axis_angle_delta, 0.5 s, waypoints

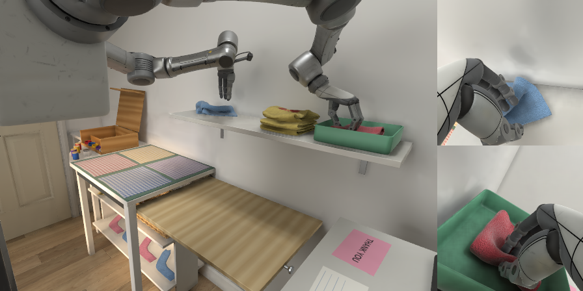R 763 -321 1133, 11 -17 -98, 1 -98 17, 12, tips 17 39 133, 25 66 135, 6 67 135, -12 66 131. L 764 171 1191, 4 0 -100, -67 -74 -3, 28, tips 15 -29 134, 25 -73 136, 6 -73 136, -12 -73 132. Base. Camera -69 -563 1299, 70 66 -29, 69 -72 2

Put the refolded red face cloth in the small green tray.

right position: 0.0 0.4 0.8; gripper: 2.6; thumb: -0.2 -0.9 0.1; index: 0.0 0.5 0.0; middle: 0.1 0.5 0.0; ring: 0.0 0.7 0.0
left position: 0.0 0.0 0.0; rotation: 0.91 0.40 -0.07 0.1; thumb: 0.0 0.0 0.0; index: 0.0 0.0 0.0; middle: 0.0 0.0 0.0; ring: 0.0 0.0 0.0
base: 0.0 0.0 0.0
